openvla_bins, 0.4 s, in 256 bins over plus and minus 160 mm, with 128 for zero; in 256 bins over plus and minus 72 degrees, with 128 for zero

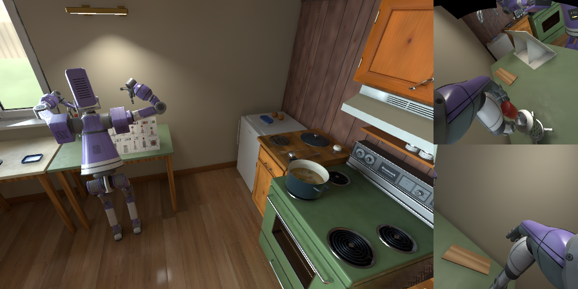R -757 -403 1848, -9 75 66, -40 -63 66, 96, tips 15 -12 123, 21 106 124, 4 106 125, -13 107 122. L -1315 -269 1935, -2 85 53, -96 12 -24, 43, tips 15 -18 124, 24 -76 126, 7 -76 125, -10 -40 66. Base. Camera 1039, 2 -85 -53

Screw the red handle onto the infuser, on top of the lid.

128 128 128 128 128 128 255 128 128 128 128 128 128 128 128 128 128 128 128 129 128 125 129 64 88 114 128 128 128 128 128 128 128 128 128 128 128 128 128 128 128
